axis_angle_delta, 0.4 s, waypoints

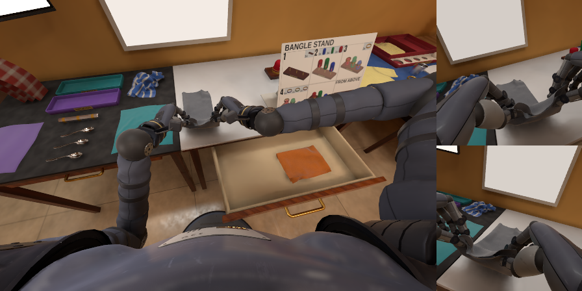R 489 -12 904, 21 54 -82, 93 15 33, 0, tips 17 37 125, 21 51 126, 6 50 126, -13 47 122, -28 49 109. L 474 88 907, 37 -46 -81, -93 -15 -34, 0, tips 15 -43 124, 22 -53 126, 6 -53 126, -13 -47 122, -28 -49 109. Base. Head -3 58. Camera 119 -4 1302, 53 -3 -85, -5 -100 0

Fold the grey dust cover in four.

right position: 0.2 -0.1 3.1; rotation: -0.17 0.99 0.00 13.5; thumb: 0.4 4.4 -2.6; index: -0.3 -2.7 -1.4; middle: -0.1 -1.3 -0.7; ring: 0.0 0.0 0.0; little: 0.0 0.1 0.0
left position: 0.1 0.0 3.1; rotation: -0.14 0.99 -0.03 13.8; thumb: 0.7 -4.2 -2.6; index: -0.5 2.7 -1.3; middle: -0.1 1.3 -0.7; little: 0.0 0.0 0.0
base: 0.0 0.0 0.0
